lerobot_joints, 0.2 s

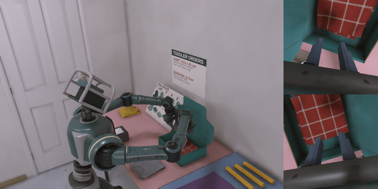R joints 86 27 -79 73 -94 75 -48, 609 -92 167, 25 31 -92, 96 1 27, 33. L joints 93 11 -88 65 79 -84 -34, 606 39 163, 26 0 -96, -96 -3 -26, 32. Torso joints 358. Base. Camera -164 -1162 1055, 37 83 -41, 90 -44 -8
{"right_j1.pos": 86.0, "right_j2.pos": 27.3, "right_j3.pos": -78.5, "right_j4.pos": 73.3, "right_j5.pos": -93.8, "right_j6.pos": 74.9, "right_j7.pos": -48.1, "right_grip.pos": 30, "left_j1.pos": 92.6, "left_j2.pos": 11.1, "left_j3.pos": -88.5, "left_j4.pos": 64.8, "left_j5.pos": 79.2, "left_j6.pos": -83.8, "left_j7.pos": -34.3, "left_grip.pos": 29, "t1.pos": 358.4, "forward.pos": 0.0, "left.pos": 0.0, "turn_left.pos": 0.0}

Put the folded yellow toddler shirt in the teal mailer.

{"right_j1.pos": 86.0, "right_j2.pos": 27.2, "right_j3.pos": -78.5, "right_j4.pos": 73.3, "right_j5.pos": -93.8, "right_j6.pos": 74.9, "right_j7.pos": -48.0, "right_grip.pos": 30, "left_j1.pos": 92.6, "left_j2.pos": 11.2, "left_j3.pos": -88.5, "left_j4.pos": 64.8, "left_j5.pos": 79.2, "left_j6.pos": -83.7, "left_j7.pos": -34.3, "left_grip.pos": 29, "t1.pos": 358.4, "forward.pos": 0.0, "left.pos": 3.2, "turn_left.pos": 0.0}
